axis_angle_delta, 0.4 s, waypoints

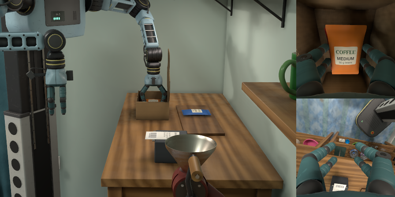R 329 -272 176, 0 0 -100, -67 74 0, 41, tips 19 -29 131, 19 28 131, -19 28 131, -19 -28 131. L 315 360 56, 0 0 -100, 86 51 0, 68, tips 19 43 132, 19 -42 132, -19 -42 132, -19 42 132. Base. Camera 1228 -1174 524, -51 83 -25, 85 52 0

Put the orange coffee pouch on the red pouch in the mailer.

right position: 0.0 0.0 0.0; gripper: 4.1; thumb: 0.0 0.0 0.0; index: 0.0 0.0 0.0; middle: 0.0 0.0 0.0; ring: 0.0 0.0 0.0
left position: 0.0 0.0 0.0; gripper: 7.8; thumb: 0.0 0.6 0.0; index: 0.0 -0.6 0.0; middle: 0.0 -0.7 0.0; ring: 0.0 0.6 0.0
base: 0.0 0.0 0.0
